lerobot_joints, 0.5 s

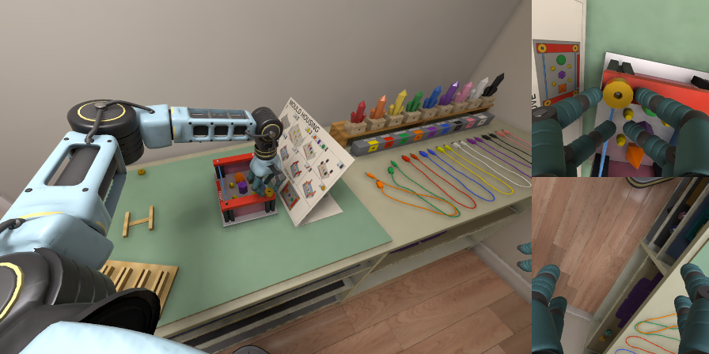R joints -25 119 31 107 116 -85 -46, 431 -340 274, 0 0 -100, 24 97 0, 112, tips 19 -66 131, 19 66 131, -19 66 131, -19 -66 131. L joints 95 47 -106 91 -87 78 -172, 519 235 116, 1 1 -100, -81 58 0, 30, tips 18 21 130, 19 -25 131, -19 -12 128, -19 11 127. Torso joints 700. Base. Head 27 45. Camera 126 36 603, 63 32 -71, 45 -89 0
{"right_j1.pos": -25.0, "right_j2.pos": 118.5, "right_j3.pos": 31.1, "right_j4.pos": 107.5, "right_j5.pos": 115.5, "right_j6.pos": -85.2, "right_j7.pos": -46.0, "right_grip.pos": 100, "right_thumb_x.pos": 18.6, "right_thumb_y.pos": -65.9, "right_thumb_z.pos": 131.1, "right_index_x.pos": 18.6, "right_index_y.pos": 65.7, "right_index_z.pos": 131.2, "right_middle_x.pos": -18.6, "right_middle_y.pos": 65.7, "right_middle_z.pos": 131.2, "right_ring_x.pos": -18.6, "right_ring_y.pos": -65.7, "right_ring_z.pos": 131.2, "left_j1.pos": 95.2, "left_j2.pos": 46.6, "left_j3.pos": -105.8, "left_j4.pos": 90.5, "left_j5.pos": -87.1, "left_j6.pos": 78.0, "left_j7.pos": -172.4, "left_grip.pos": 27, "left_thumb_x.pos": 18.2, "left_thumb_y.pos": 21.5, "left_thumb_z.pos": 130.2, "left_index_x.pos": 18.6, "left_index_y.pos": -24.5, "left_index_z.pos": 130.8, "left_middle_x.pos": -18.6, "left_middle_y.pos": -11.9, "left_middle_z.pos": 127.5, "left_ring_x.pos": -18.6, "left_ring_y.pos": 10.6, "left_ring_z.pos": 127.4, "t1.pos": 700.1, "forward.pos": 0.0, "left.pos": 0.0, "turn_left.pos": 0.0, "pan.pos": 26.7, "tilt.pos": 45.0}

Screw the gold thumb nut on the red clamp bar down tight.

{"right_j1.pos": -24.9, "right_j2.pos": 118.5, "right_j3.pos": 31.1, "right_j4.pos": 107.5, "right_j5.pos": 115.5, "right_j6.pos": -85.3, "right_j7.pos": -46.0, "right_grip.pos": 100, "right_thumb_x.pos": 18.6, "right_thumb_y.pos": -65.8, "right_thumb_z.pos": 131.2, "right_index_x.pos": 18.6, "right_index_y.pos": 65.7, "right_index_z.pos": 131.2, "right_middle_x.pos": -18.6, "right_middle_y.pos": 65.7, "right_middle_z.pos": 131.2, "right_ring_x.pos": -18.6, "right_ring_y.pos": -65.7, "right_ring_z.pos": 131.2, "left_j1.pos": 94.9, "left_j2.pos": 49.4, "left_j3.pos": -105.2, "left_j4.pos": 94.8, "left_j5.pos": -87.7, "left_j6.pos": 78.1, "left_j7.pos": -118.1, "left_grip.pos": 27, "left_thumb_x.pos": 18.2, "left_thumb_y.pos": 23.5, "left_thumb_z.pos": 131.2, "left_index_x.pos": 18.6, "left_index_y.pos": -24.2, "left_index_z.pos": 131.0, "left_middle_x.pos": -18.6, "left_middle_y.pos": -22.9, "left_middle_z.pos": 131.1, "left_ring_x.pos": -18.6, "left_ring_y.pos": 22.9, "left_ring_z.pos": 131.0, "t1.pos": 700.1, "forward.pos": 0.2, "left.pos": -0.1, "turn_left.pos": 0.0, "pan.pos": 26.7, "tilt.pos": 45.0}
